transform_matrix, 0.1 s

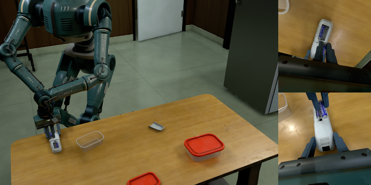R 452 127 517, 50 50 -70, 71 -71 0, 49. L 510 170 564, -1 0 -100, 78 -63 -1, 9. Base. Camera 1299 964 1385, -80 -34 -50, -38 92 -2
right matrix: 0.499 0.707 0.501 0.452 0.497 -0.708 0.503 0.127 0.710 -0.002 -0.704 0.517; gripper: 0.049
left matrix: 0.628 0.778 -0.013 0.510 0.778 -0.628 0.002 0.170 -0.007 -0.012 -1.000 0.564; gripper: 0.009
base: 0.000 0.000 0.000

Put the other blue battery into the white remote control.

right matrix: 0.500 0.706 0.501 0.452 0.496 -0.708 0.503 0.127 0.710 -0.002 -0.704 0.517; gripper: 0.039
left matrix: 0.693 0.721 -0.013 0.512 0.721 -0.693 0.003 0.164 -0.007 -0.012 -1.000 0.559; gripper: 0.007
